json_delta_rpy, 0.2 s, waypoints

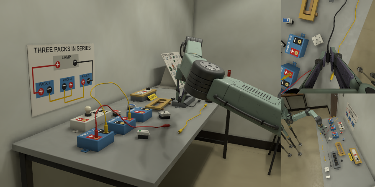R 749 -409 125, 23 -21 -95, -93 -32 -16, 12. Base. Camera 404 722 388, 43 -88 -21, -90 -44 2

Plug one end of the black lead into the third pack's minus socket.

{"arm": {"position": {"x": 0.2, "y": 28.4, "z": 22.0}, "rotation": {"roll": -7.7, "pitch": -1.5, "yaw": 9.6}, "grip": 0.00}, "base": {"forward": 0.1, "left": 0.0, "turn_left": 0.0}}
